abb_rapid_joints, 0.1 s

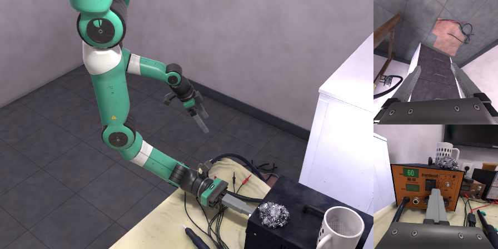R joints -5 -6 54 50 55 145, 353 -322 796, 83 -56 0, -56 -83 0, 0. L joints 0 -24 97 0 -44 0, 237 200 681, 48 0 -88, 0 100 0, 80. Torso joints 289. Base. Camera 201 -1024 1668, -2 77 -63, 100 2 -1
T_ROB_R: MoveAbsJ [-4.9,-6.1,53.5,50.0,55.1,145.5], vmax, fine, tool0;
T_ROB_R: g_MoveTo 0.0;
T_ROB_L: MoveAbsJ [0.0,-24.3,97.4,0.0,-44.4,0.0], vmax, fine, tool0;
T_ROB_L: g_MoveTo 80.0;
Set_torso [288.6];
Set_base [0.0,0.0,0.0];

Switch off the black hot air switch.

T_ROB_R: MoveAbsJ [-3.5,-4.8,51.9,48.4,54.5,146.8], vmax, fine, tool0;
T_ROB_L: MoveAbsJ [-0.2,-24.2,97.3,-0.1,-44.4,0.2], vmax, fine, tool0;
Set_base [0.1,-0.1,0.0];
